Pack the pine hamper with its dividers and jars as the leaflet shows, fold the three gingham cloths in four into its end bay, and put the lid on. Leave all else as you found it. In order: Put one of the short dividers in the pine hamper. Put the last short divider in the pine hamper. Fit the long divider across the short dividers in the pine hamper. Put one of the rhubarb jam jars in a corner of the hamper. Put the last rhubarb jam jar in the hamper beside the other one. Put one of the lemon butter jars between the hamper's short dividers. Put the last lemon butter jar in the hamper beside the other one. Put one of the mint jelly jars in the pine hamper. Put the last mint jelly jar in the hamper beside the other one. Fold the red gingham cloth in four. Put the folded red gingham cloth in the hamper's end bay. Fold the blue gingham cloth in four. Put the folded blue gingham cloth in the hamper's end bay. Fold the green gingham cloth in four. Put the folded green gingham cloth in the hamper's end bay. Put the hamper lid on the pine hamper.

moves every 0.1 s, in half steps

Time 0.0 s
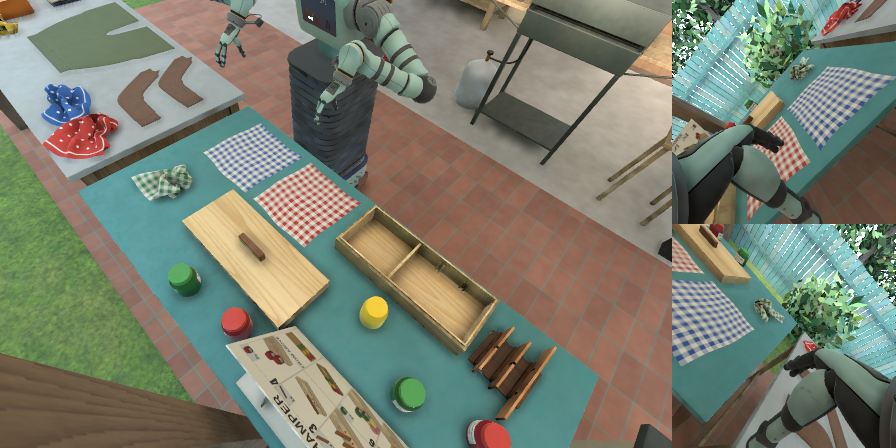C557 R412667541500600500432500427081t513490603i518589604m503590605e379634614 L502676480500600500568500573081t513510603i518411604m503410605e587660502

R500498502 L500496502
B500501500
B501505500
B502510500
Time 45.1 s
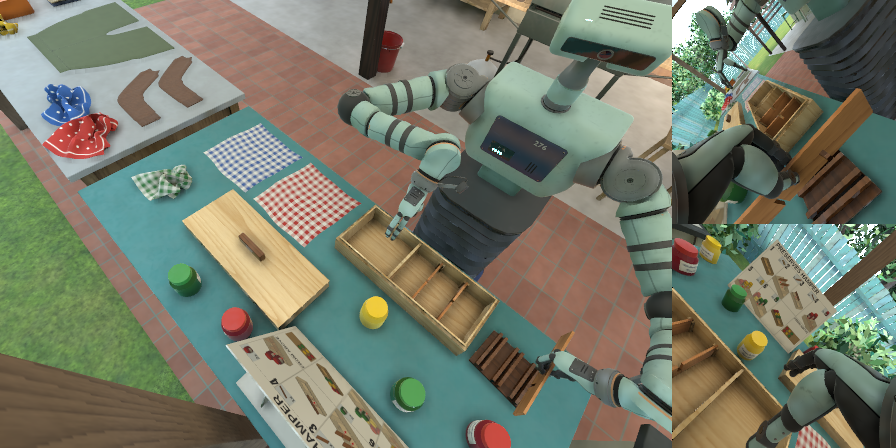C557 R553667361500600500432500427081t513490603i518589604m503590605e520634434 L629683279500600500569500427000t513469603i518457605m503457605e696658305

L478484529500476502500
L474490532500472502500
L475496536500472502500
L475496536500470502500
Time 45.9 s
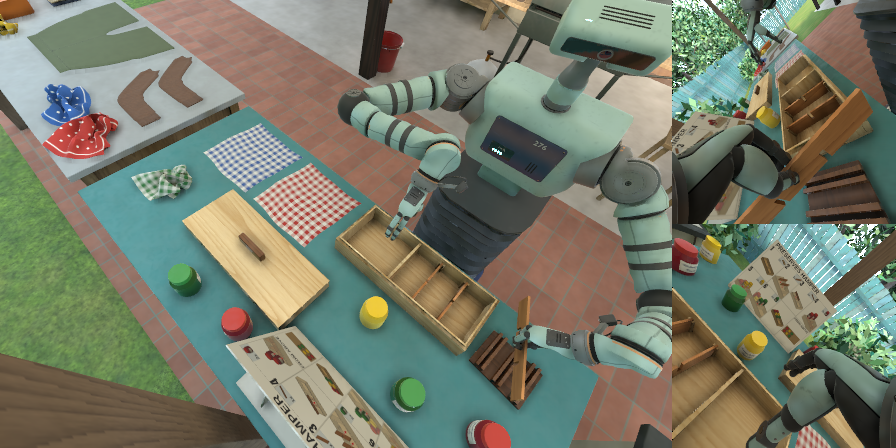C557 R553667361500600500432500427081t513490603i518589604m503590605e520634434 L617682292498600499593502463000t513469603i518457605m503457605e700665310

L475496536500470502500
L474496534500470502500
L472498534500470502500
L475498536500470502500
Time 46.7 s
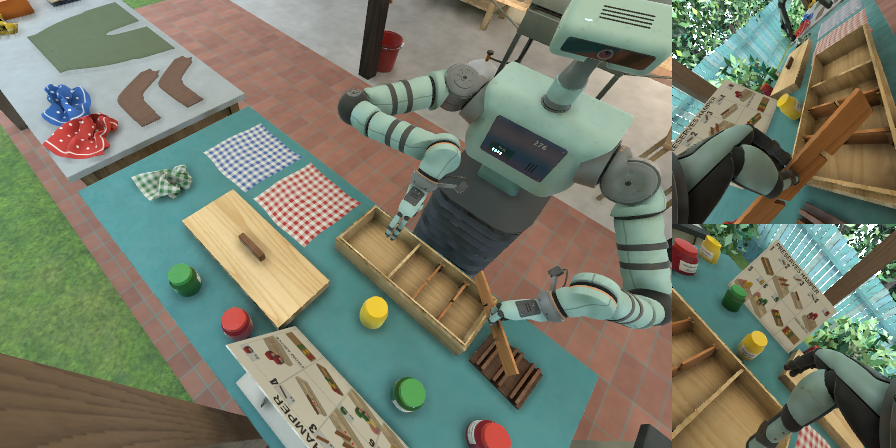C557 R553667361500600500432500427081t513490603i518589604m503590605e520634434 L605682307496600498600504508000t513469603i518457605m503457605e696670312

L475498536500470502500
L475496536500470502500
L472494534500470502500m502513492
L472496534500470502500e452512503
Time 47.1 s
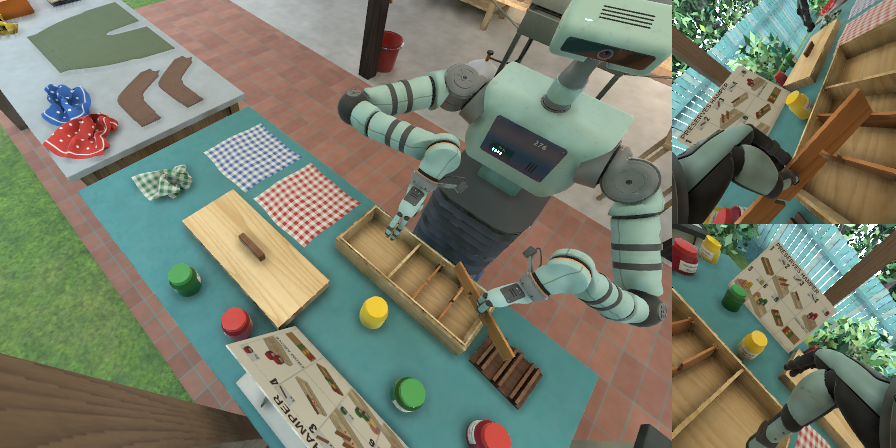C557 R553667361500600500432500427081t513490603i518589604m503590605e520634434 L599682314495600497595505531000t513469603i518457605m503457605e689671312

L475498536500470502500e448514505
L475496536500470502500e446510505
L474496534500470502500e445508508
L474496534500470502500
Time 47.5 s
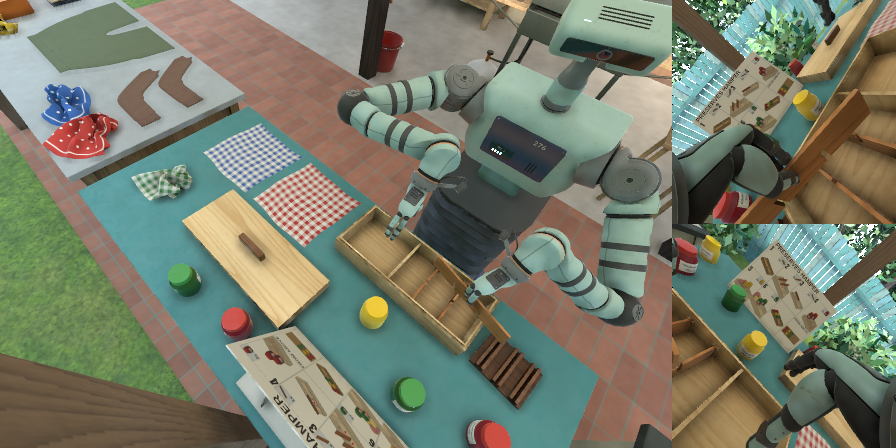C557 R553667361500600500432500427081t513490603i518589604m503590605e520634434 L593682321495600497585506552000t513469603i518457605m502457605e678674313

L474496534498470502500
L476498532498474502500
L478504529500478500500
L481510525500484500500
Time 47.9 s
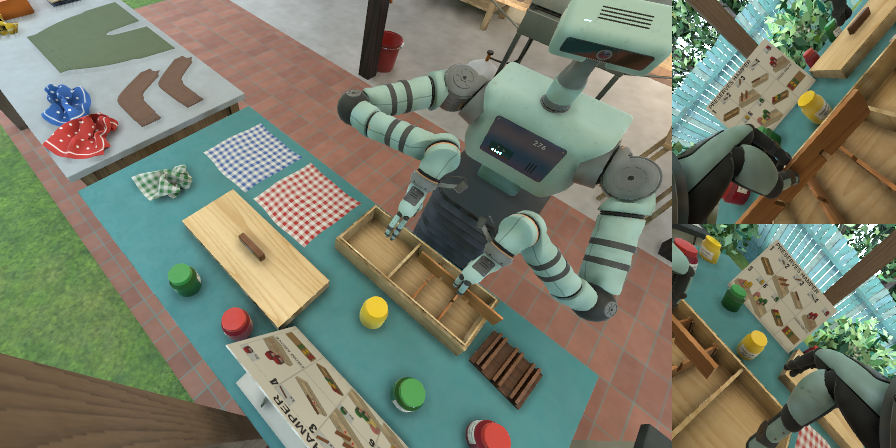C557 R553667361500600500432500427081t513490603i518589604m503590605e520634434 L587683327495600495573507568000t513469603i518457605m502457605e666676316

L485514520500490500500
L488518516
L493518511
L497512506
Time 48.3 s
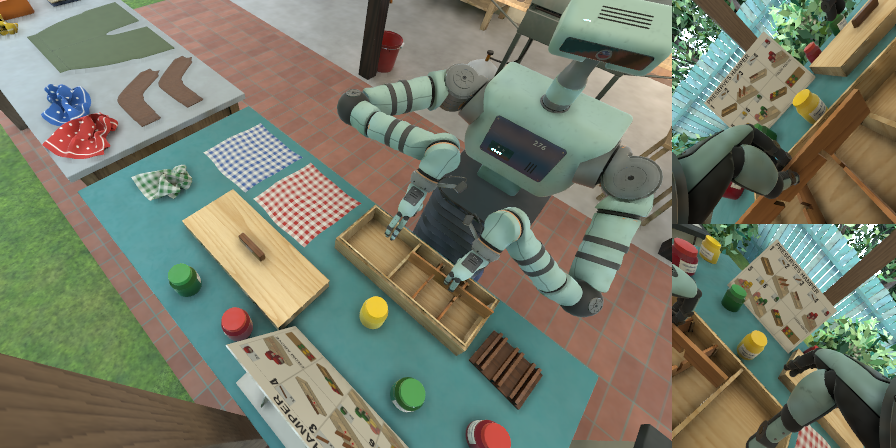C557 R553667361500600500432500427081t513490603i518589604m503590605e520634434 L584687330495600495570507571000t513469603i518457605m502457605e663678319

L499506506
L499500504
hold
hold
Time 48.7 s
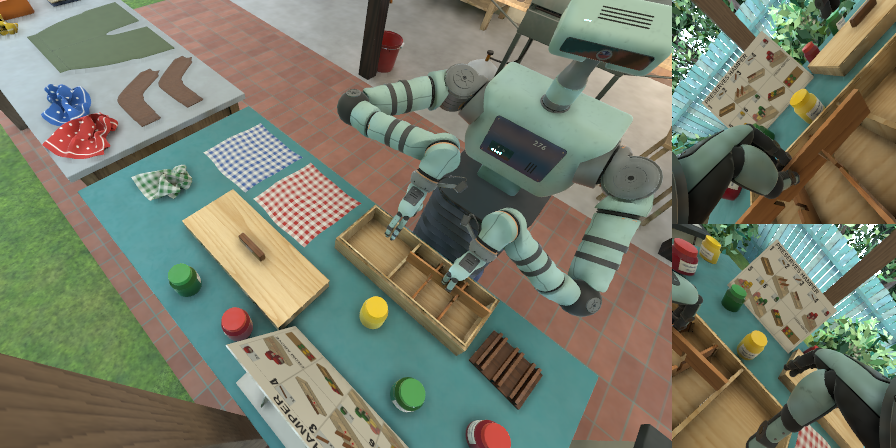C557 R553667361500600500432500427081t513490603i518589604m503590605e520634434 L584688331495600495570507571000t513469603i518457605m502457605e662679320

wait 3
L504498499t504468481
hold
hold
L502496502
hold
hold
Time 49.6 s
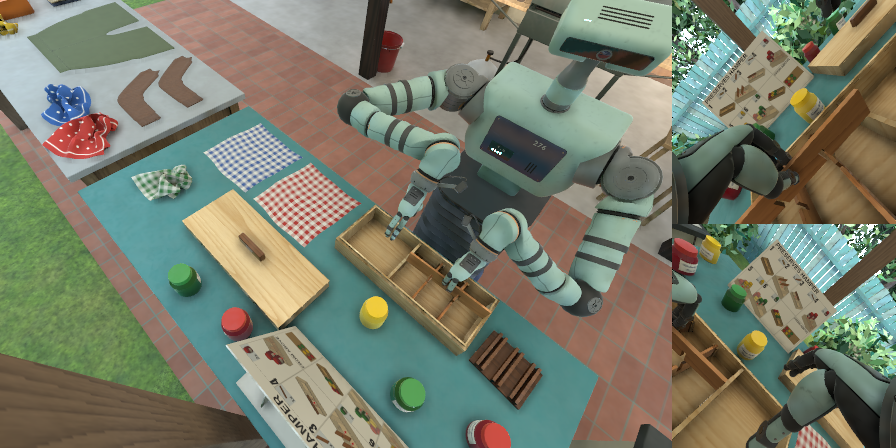C557 R553667361500600500432500427081t513490603i518589604m503590605e520634434 L584688331495600495570507571000t513469603i518457605m502457605e663679320

L502498502
L502500502500502500500
L502502502502504500500
L503504504502504500500
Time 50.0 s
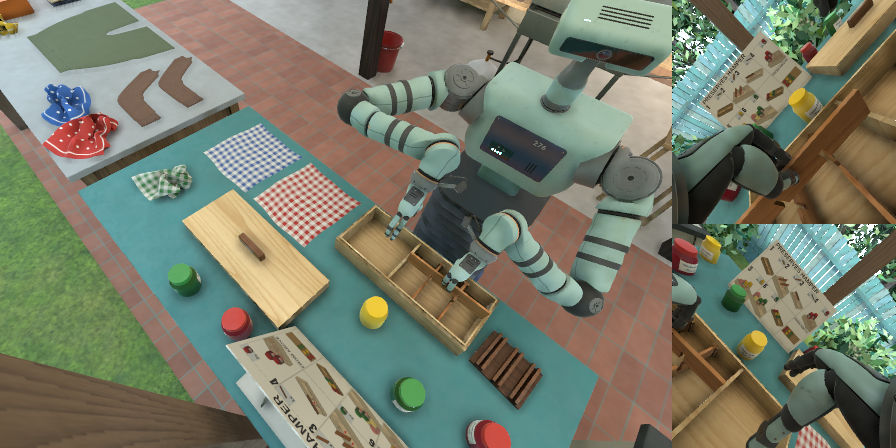C557 R553667361500600500432500427081t513490603i518589604m503590605e520634434 L584689331495600496571507570000t513469603i518457605m502457605e663679319

L503506504502504498500
L502506502
L502508502500502500500
L502508502
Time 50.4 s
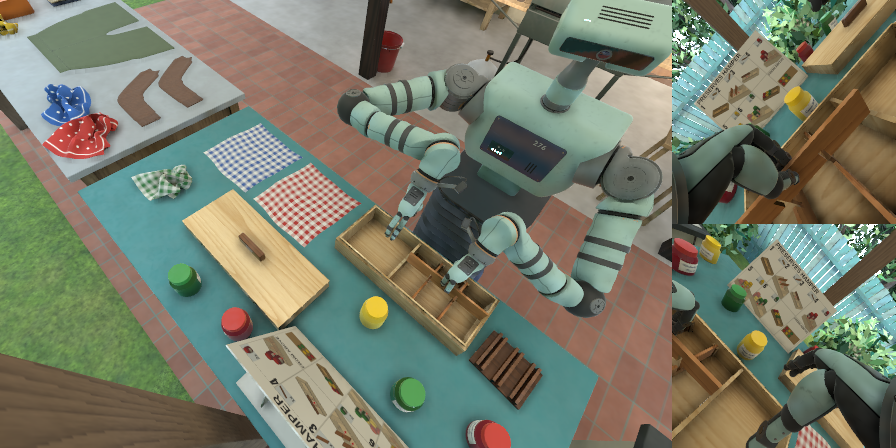C557 R553667361500600500432500427081t513490603i518589604m503590605e520634434 L584691331496600496573506569000t513469603i518457605m502457605e665679319

L502508500
L502506502
L502504502
L502502502
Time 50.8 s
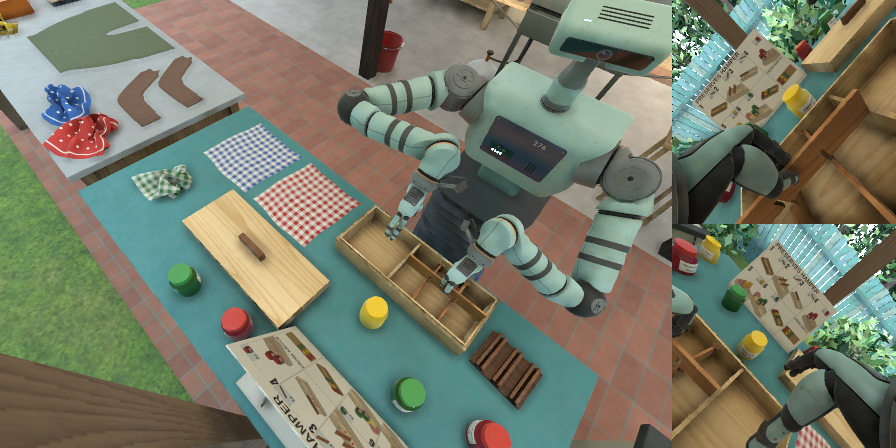C557 R553667361500600500432500427081t513490603i518589604m503590605e520634434 L584693331496600496573506568000t513469603i518457605m502457605e666679319

L502500500
hold
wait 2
L502498502
Lt503468482m502513492
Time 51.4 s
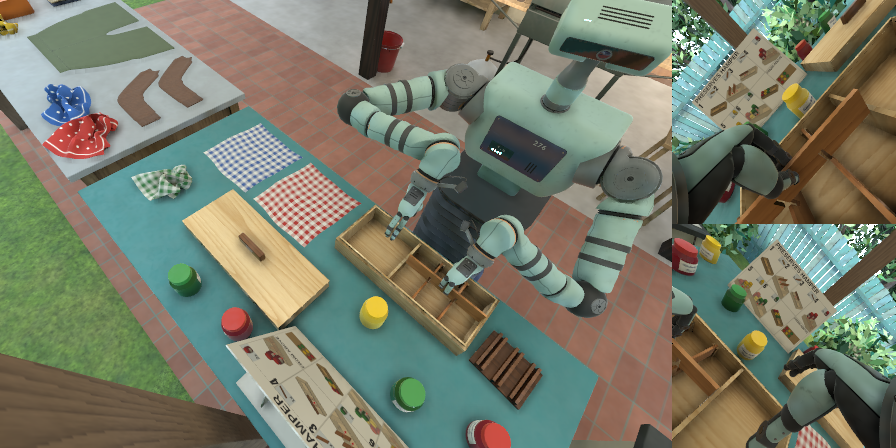C557 R553667361500600500432500427081t513490603i518589604m503590605e520634434 L584694331496600496573506568000t513469603i518457605m502457605e666679319

L500500502
L500504502
L502504502
L502504502
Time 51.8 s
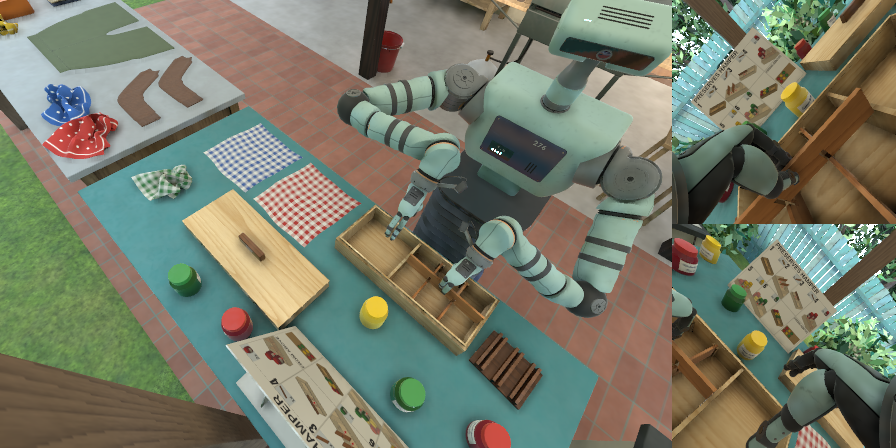C557 R553667361500600500432500427081t513490603i518589604m503590605e520634434 L584695331496600496573506568000t513469603i518457605m505457605e666680319

L502504502
L502504502
L500502502
L500500502
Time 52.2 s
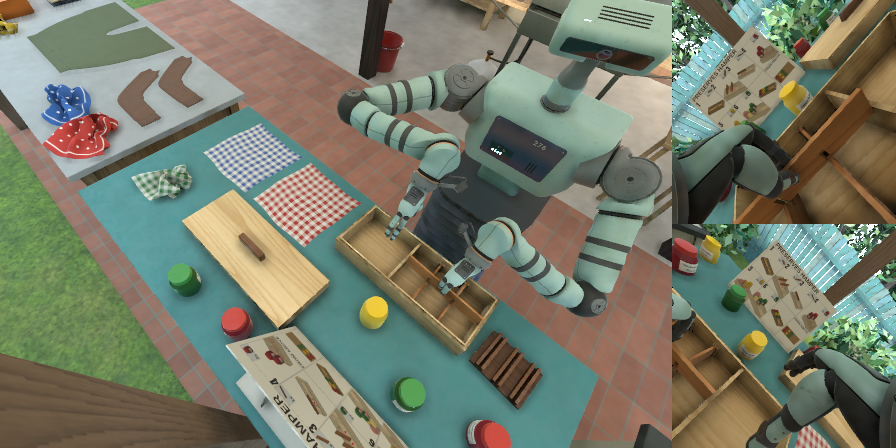C557 R553667361500600500432500427081t513490603i518589604m503590605e520634434 L584696331496600496573506568000t512469603i518457605m505457605e667680320

hold
L502498502
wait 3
L502498502
L502500502
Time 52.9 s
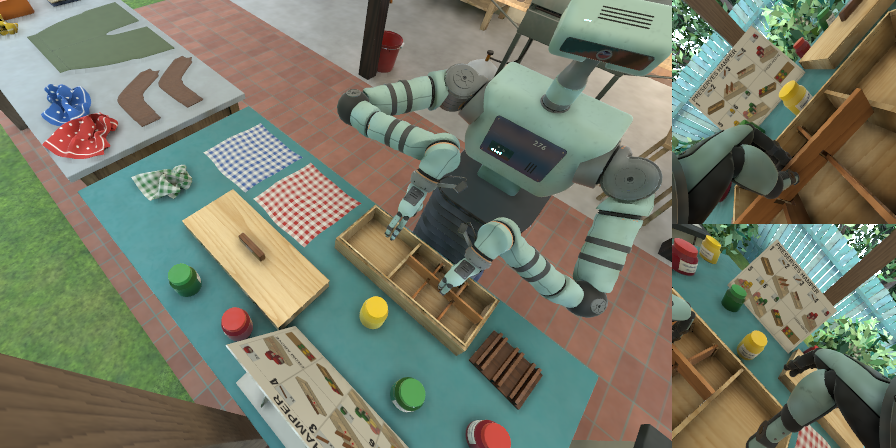C557 R553667361500600500432500427081t513490603i518589604m503590605e520634434 L584697331496600496573506568000t513469603i518457605m505457605e667680320

L500504502
L500506502
L502506502
L500508502
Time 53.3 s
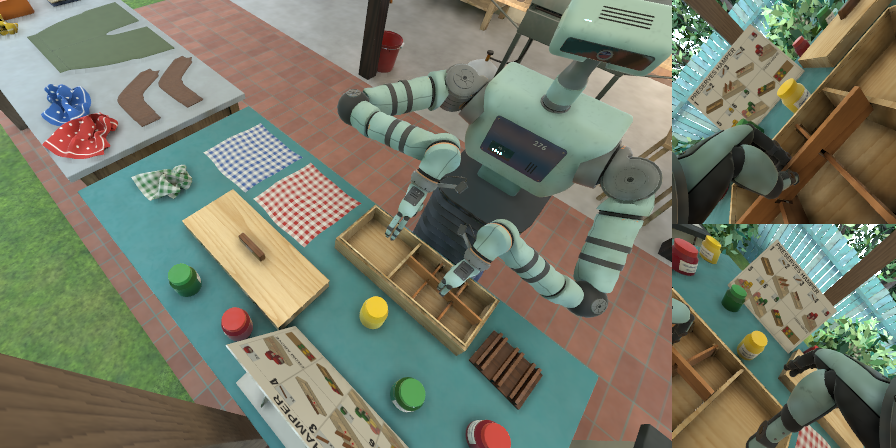C557 R553667361500600500432500427081t513490603i518589604m503590605e520634434 L584698331496600496573506568000t512469603i518457605m505457605e668681320

L500508502
L502508502
L502508502t505468482
L500510502
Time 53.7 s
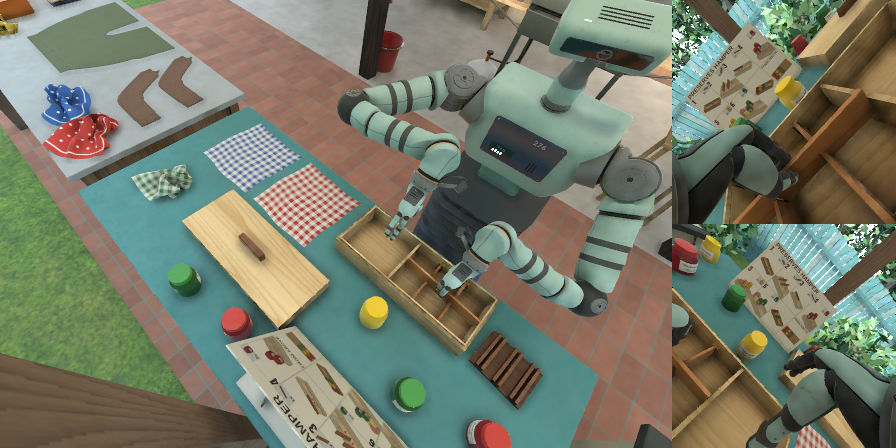C557 R553667361500600500432500427081t513490603i518589604m503590605e520634434 L584701331496600496573506568000t512469603i518457605m505456605e669681320

L500510502
L500496502
L500496502
hold
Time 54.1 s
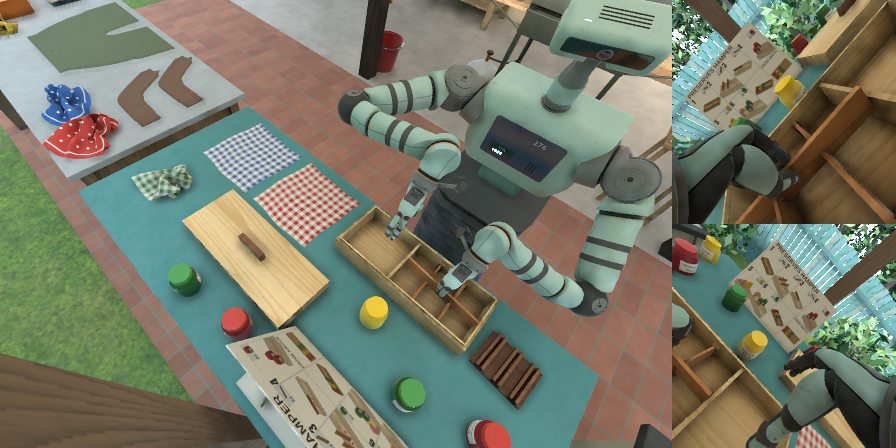C557 R553667361500600500432500427081t513490603i518589604m503590605e520634434 L584701331496600496573506568000t513469603i518457605m505456605e669681320

hold
hold
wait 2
Li498521488m500514491
L501496504
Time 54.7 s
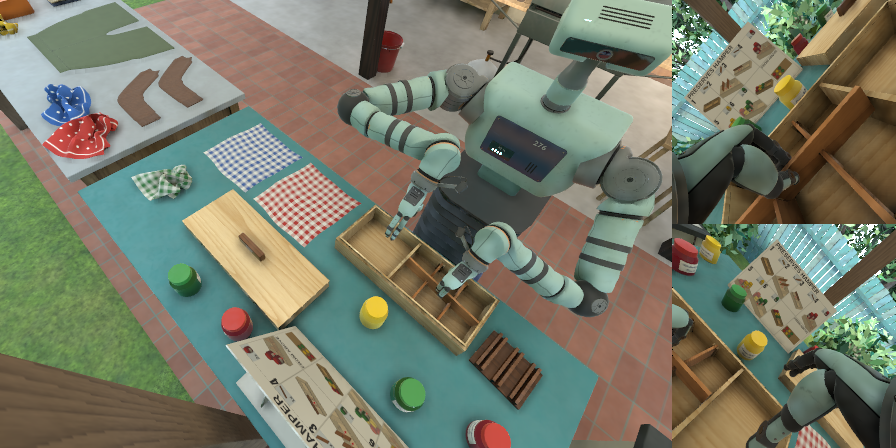C557 R553667361500600500432500427081t513490603i518589604m503590605e520634434 L584701331496600496573506568000t513469603i518457605m504456605e669681320

hold
L500494502500498500500
L500494500500496500500
L500496500500496500500
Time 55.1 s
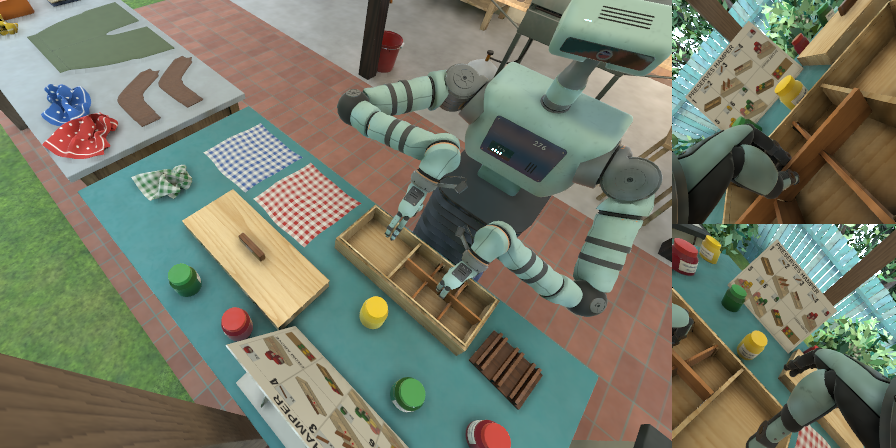C557 R553667361500600500432500427081t513490603i518589604m503590605e520634434 L584701331496600496572505569000t513469603i518457605m503457605e668681321

L500498500498496500500
L500498500498496500500
hold
L500500502498498498500
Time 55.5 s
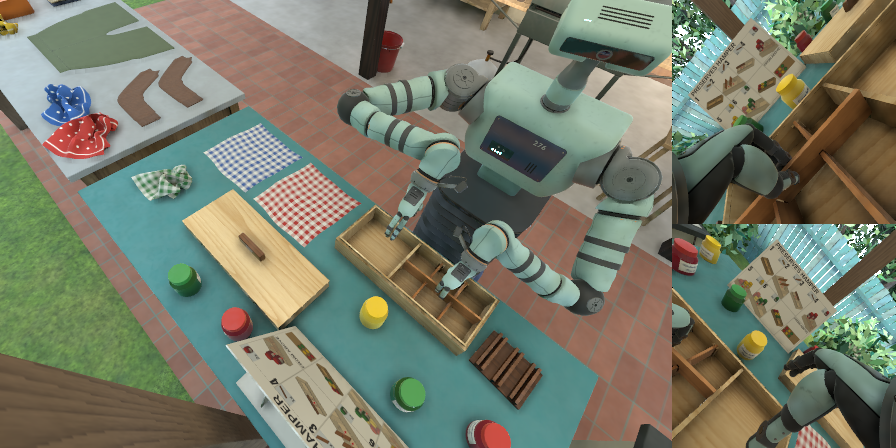C557 R553667361500600500432500427081t513490603i518589604m503590605e520634434 L584701331496600495570506571000t513469603i518457605m503457605e668682321

L501502504496498499500
L501500504496500499500
L500500502498500498500
L500500502498500498500
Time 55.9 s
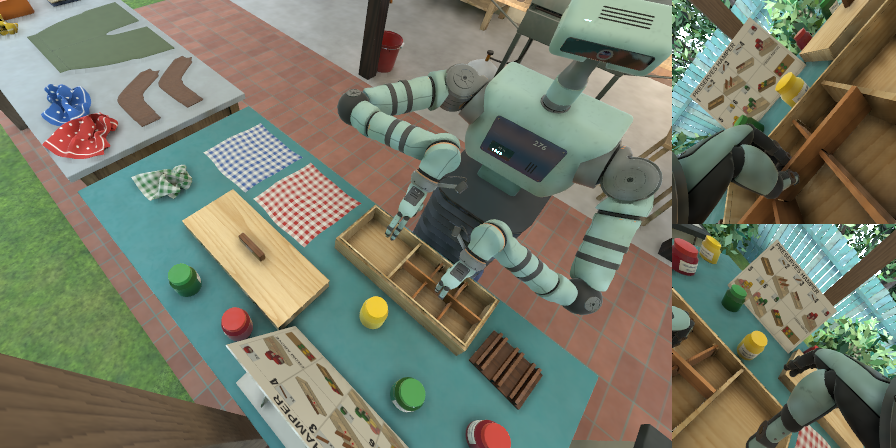C557 R553667361500600500432500427081t513490603i518589604m503590605e520634434 L584702331498600493570507571000t512469603i518457605m503457605e667682322

L501500504498500498500
hold
hold
hold
L500500502
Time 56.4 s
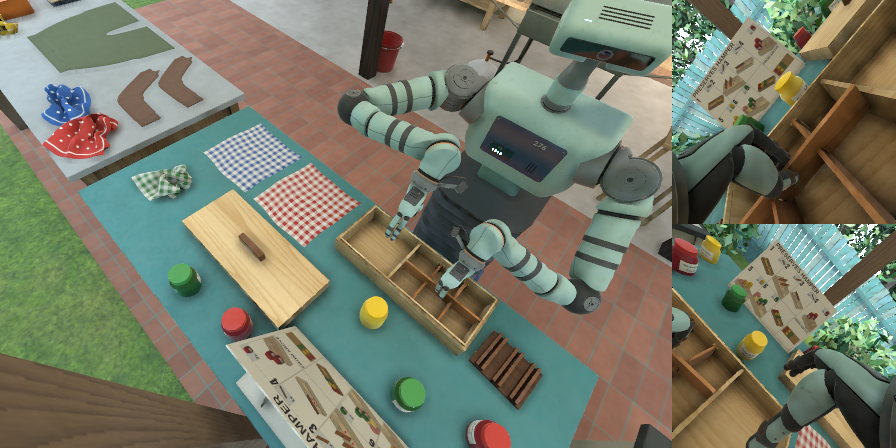C557 R553667361500600500432500427081t513490603i518589604m503590605e520634434 L584702331498600492570507571000t512469603i518457605m503457605e666683322

hold
L500502502498502498500
L500504502498504498500
L501504504
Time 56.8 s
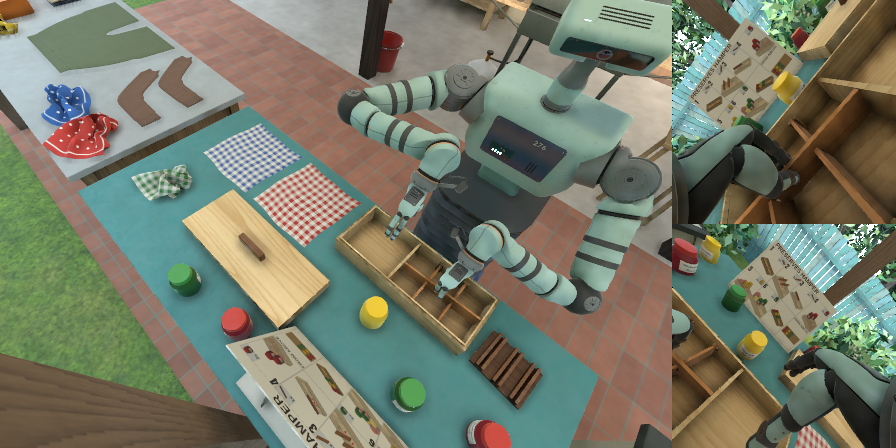C557 R553667361500600500432500427081t513490603i518589604m503590605e520634434 L584703331499600491571507570000t513469603i518457605m503457605e667682322

L502504502
L502504502
L502504502
L500504502
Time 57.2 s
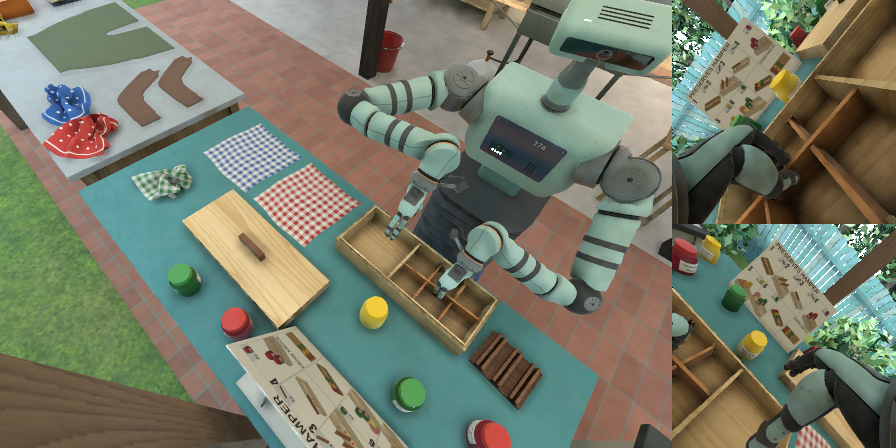C557 R553667361500600500432500427081t513490603i518589604m503590605e520634434 L584705331499600491571507570000t513469603i518457605m503457605e667683322

L500506502
L502506502
L502504502
L502504500
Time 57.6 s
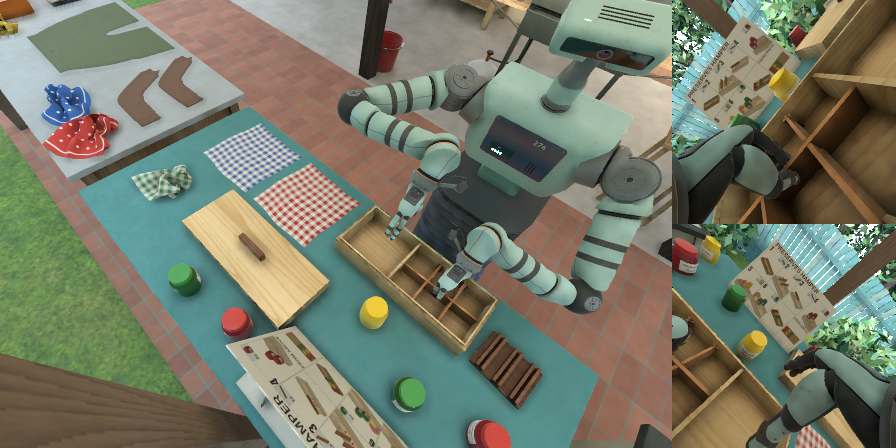C557 R553667361500600500432500427081t513490603i518589604m503590605e520634434 L584706331499600491571507570000t513469603i518457605m503457605e668683322

L502506500
L500498500
hold
L502498500
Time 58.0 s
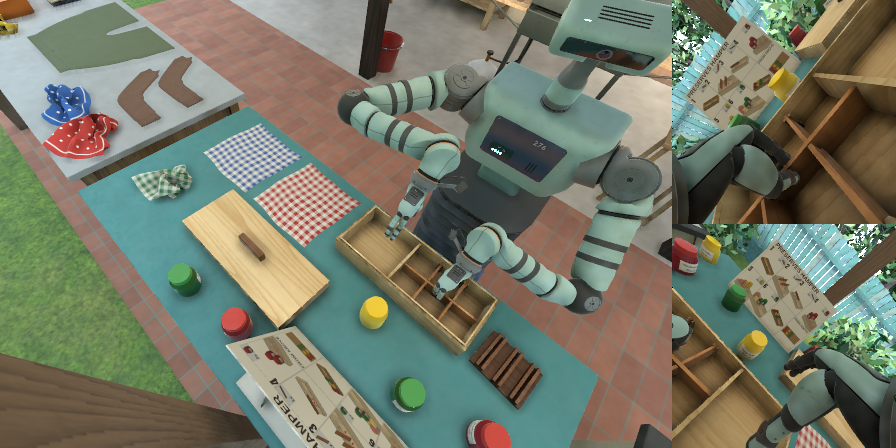C557 R553667361500600500432500427081t513490603i518589604m503590605e520634434 L584706331499600491571507570000t513469603i518457605m503457605e668683322

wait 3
Lt504471485i498520489m502512493
Lt502486495i499509496m501506497
Lt500501500i500499500m500499500
hold
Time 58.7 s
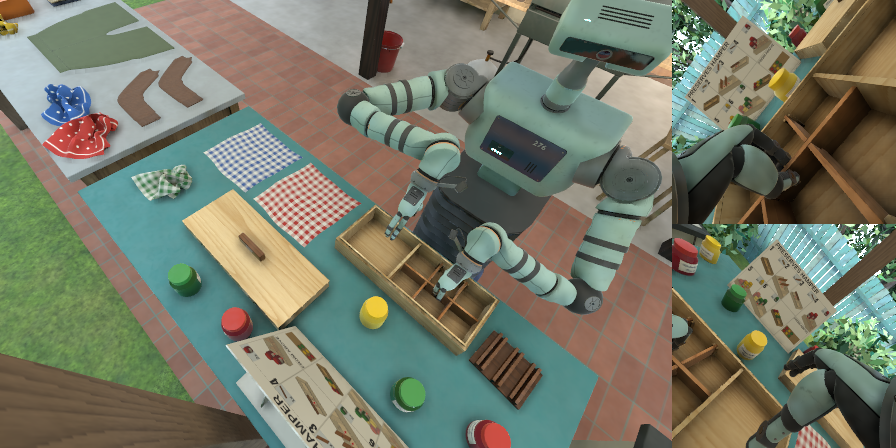C557 R553667361500600500432500427081t513490603i518589604m503590605e520634434 L584706331499600491571507570002t513470604i517456605m503456605e668683322

Lt500501500i500499500m500498500
Lt500501500i500498500m500498500
Lt500503500i500496500m500496500
Lt500510500i500488499m500489500
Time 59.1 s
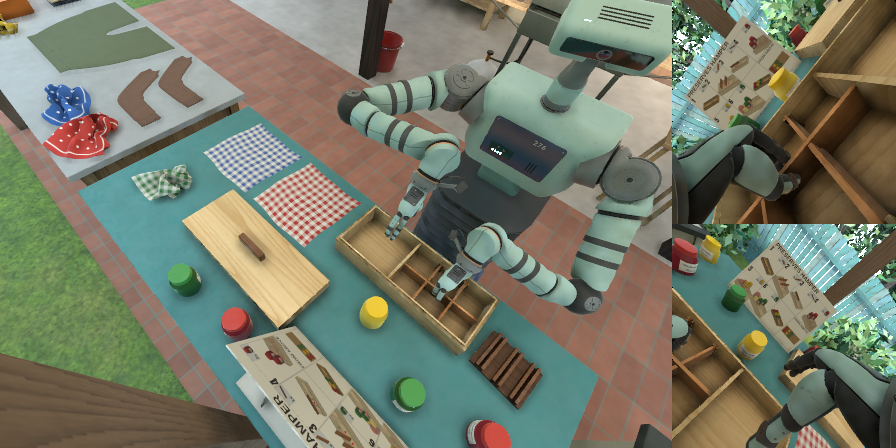C557 R553667361500600500432500427081t513490603i518589604m503590605e520634434 L584706331499600491571507570007t513472604i518453605m502453605e668683322

Lt500510500i500488500m500488500
Lt500506500m501491500
hold
hold
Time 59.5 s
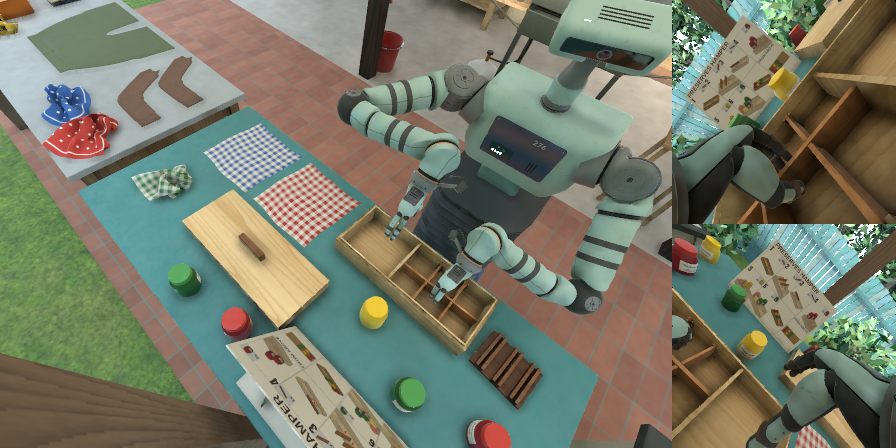C557 R553667361500600500432500427081t513490603i518589604m503590605e520634434 L584706331499600491571507570027t513481604i518441605m503441605e668683322

hold
hold
L500492502
L500486502t500499501
L502476502
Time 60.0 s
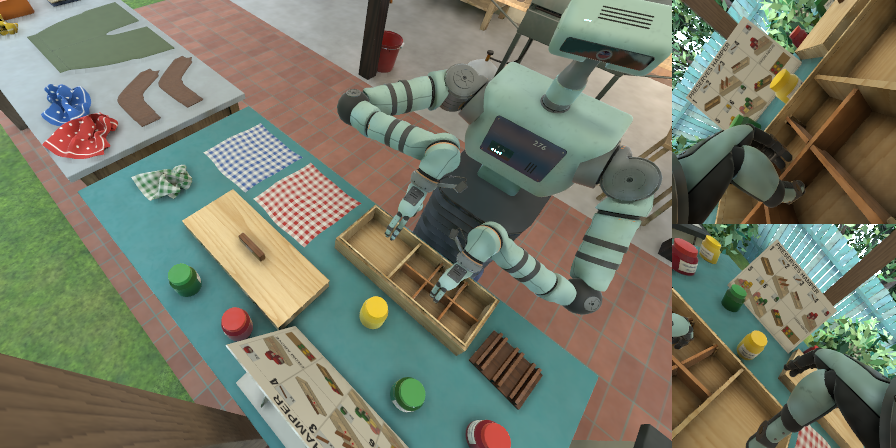C557 R553667361500600500432500427081t513490603i518589604m503590605e520634434 L584704331499600491571507570027t513480604i518441605m503441605e667683322

L502468502
L502460500
L501454494t500503500i500497500m500497500
L504448485t500509500i500492500m500492500e488484487
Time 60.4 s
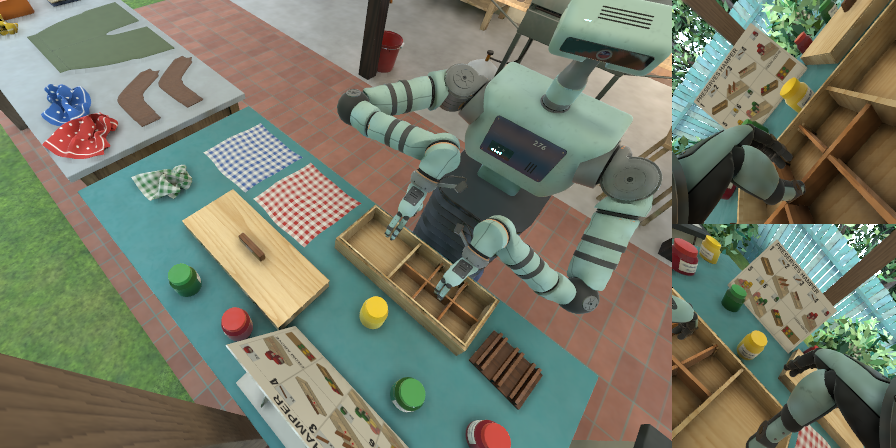C557 R553667361500600500432500427081t513490603i518589604m503590605e520634434 L584697330499600491571507570027t513480605i518441605m503441605e665682322

L505446475t500514500i500487500m500487500
L506448459t500517500i500484500m500484500
L509452446500498500500t500518500i500483500m500483500
L511464436502496500500
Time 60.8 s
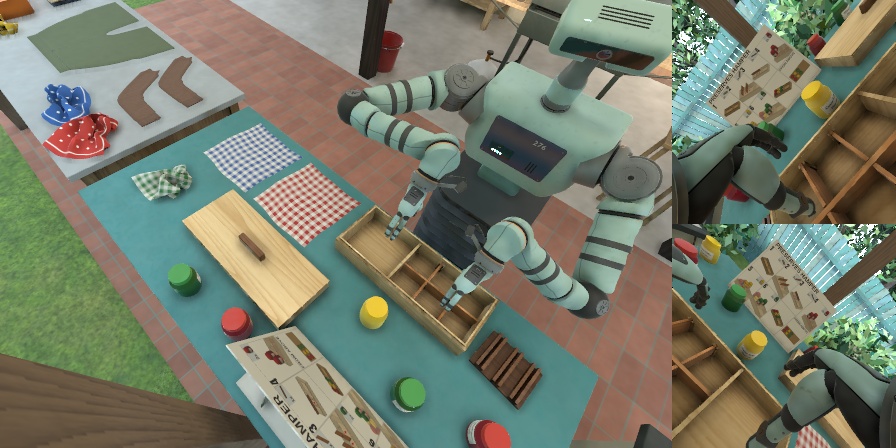C557 R553667361500600500432500427081t513490603i518589604m503590605e520634434 L585685320499600492570507571069t513502605i518420606m503420605e665677318

L512476428502494500500t500506499
L513486419502492500500
L513492416502490502500
L512496414502490502500
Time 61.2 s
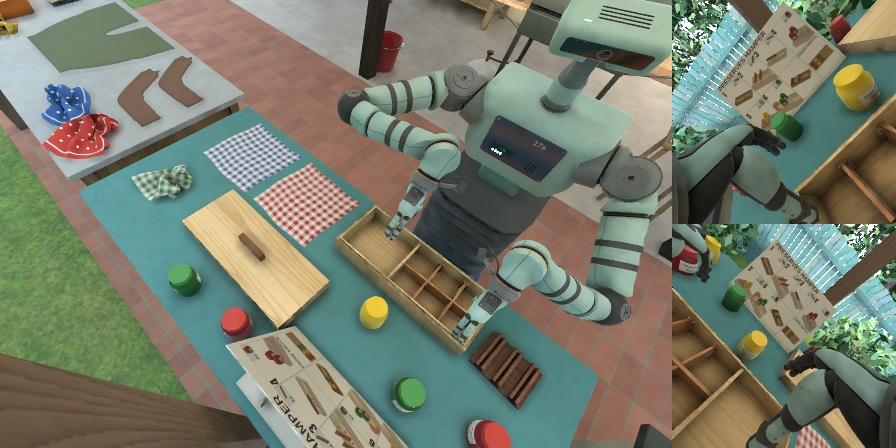C557 R553667361500600500432500427081t513490603i518589604m503590605e520634434 L588683304499600494567505574075t513504604i518417605m503417605e670672312

L514496413502490500500
L514496413502492500500
L514494413502492502500
L514494413502490502500
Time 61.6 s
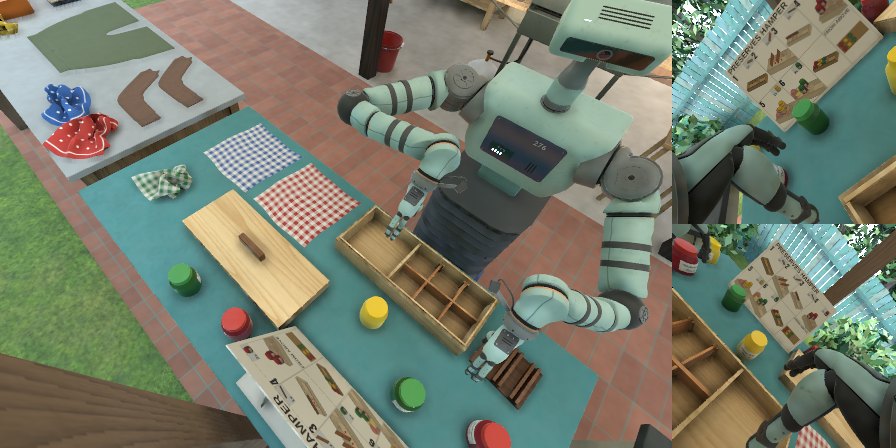C557 R553667361500600500432500427081t513490603i518589604m503590605e520634434 L591683282500600497561502579075t513505604i518417605m503417605e674668309

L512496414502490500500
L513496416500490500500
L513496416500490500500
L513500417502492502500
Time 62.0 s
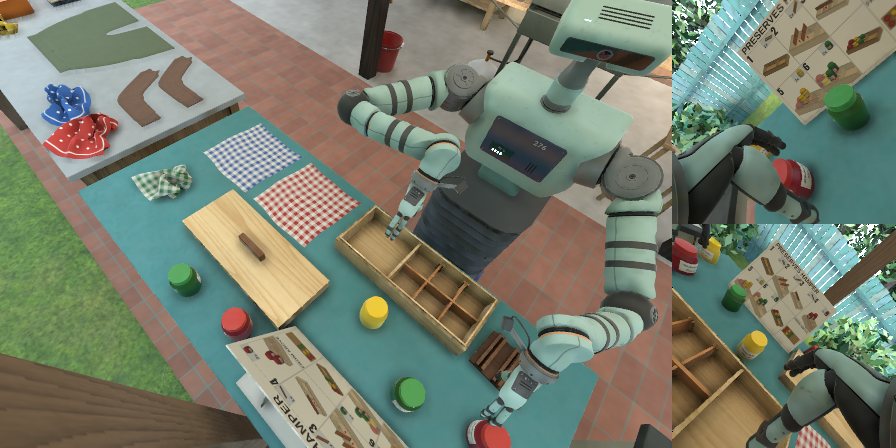C557 R553667361500600500432500427081t513490603i518589604m503590605e520634434 L593683263500600500555500584075t513505604i518417605m503417605e674663306

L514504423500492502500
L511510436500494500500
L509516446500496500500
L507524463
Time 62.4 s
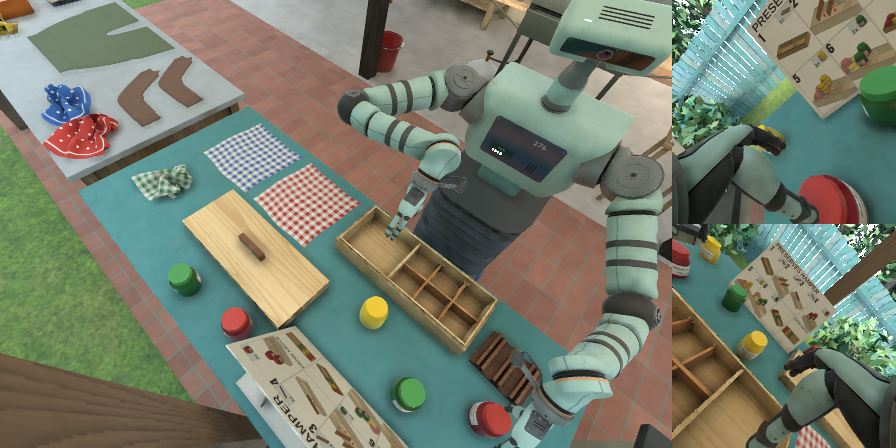C557 R553667361500600500432500427081t513490603i518589604m503590605e520634434 L596686250500600501552499586075t513505604i518417605m503417605e671659305

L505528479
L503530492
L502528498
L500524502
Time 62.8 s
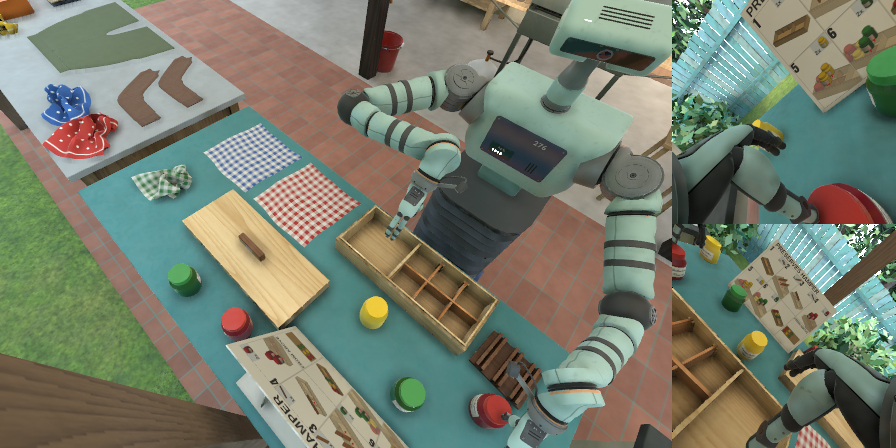C557 R553667361500600500432500427081t513490603i518589604m503590605e520634434 L596693246500600501552500586075t513505604i518417605m503417605e671661306

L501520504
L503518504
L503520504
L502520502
